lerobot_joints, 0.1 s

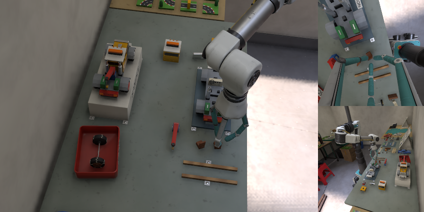R joints 95 43 -110 112 -95 73 104, 420 -114 55, 0 0 -100, -83 56 0, 19, tips 0 -17 200, 14 8 200, -14 8 199. Torso joints 364. Camera 372 553 1016, 22 -58 -79, -92 -39 3
{"j1.pos": 94.6, "j2.pos": 42.7, "j3.pos": -109.9, "j4.pos": 112.3, "j5.pos": -95.3, "j6.pos": 72.6, "j7.pos": 104.4, "grip.pos": 11, "thumb_x.pos": 0.0, "thumb_y.pos": -16.6, "thumb_z.pos": 199.6, "index_x.pos": 13.8, "index_y.pos": 7.9, "index_z.pos": 199.6, "middle_x.pos": -13.7, "middle_y.pos": 8.1, "middle_z.pos": 199.5, "t1.pos": 364.0}

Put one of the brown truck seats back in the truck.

{"j1.pos": 94.2, "j2.pos": 42.6, "j3.pos": -110.0, "j4.pos": 112.2, "j5.pos": -95.7, "j6.pos": 72.2, "j7.pos": 104.5, "grip.pos": 11, "thumb_x.pos": 0.0, "thumb_y.pos": -17.2, "thumb_z.pos": 199.0, "index_x.pos": 14.4, "index_y.pos": 8.2, "index_z.pos": 199.0, "middle_x.pos": -14.6, "middle_y.pos": 8.5, "middle_z.pos": 199.5, "t1.pos": 364.0}
